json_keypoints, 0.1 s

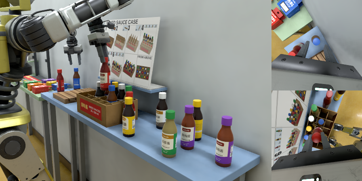R 389 -51 266, 13 -22 -97, -87 -49 0, 28. L 513 526 186, 19 18 -97, 70 -71 0, 50. Base. Camera -213 -1031 390, 61 76 -23, 78 -62 0
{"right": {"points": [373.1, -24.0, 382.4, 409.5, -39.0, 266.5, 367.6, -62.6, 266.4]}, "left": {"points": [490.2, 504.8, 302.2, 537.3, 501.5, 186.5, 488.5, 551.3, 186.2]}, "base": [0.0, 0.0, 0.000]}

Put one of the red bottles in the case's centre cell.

{"right": {"points": [373.2, -23.9, 355.4, 405.0, -41.5, 239.4, 372.1, -60.1, 239.4]}, "left": {"points": [490.1, 504.8, 302.3, 537.2, 501.5, 186.6, 488.4, 551.3, 186.3]}, "base": [-0.1, 0.0, 0.000]}
